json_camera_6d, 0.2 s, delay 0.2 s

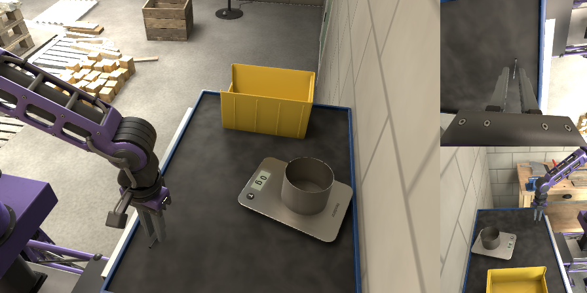R -130 174 694, 2 73 68, -90 -28 33, 18. Camera 621, -2 -74 -68
{"arm": {"position": [-0.130, 0.174, 0.694], "rotation": [-0.432, 0.621, -0.654, -0.901, -0.279, 0.331], "gripper": 0.018}}

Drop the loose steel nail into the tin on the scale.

{"arm": {"position": [-0.130, 0.176, 0.697], "rotation": [-0.435, 0.619, -0.654, -0.900, -0.281, 0.333], "gripper": 0.018}}
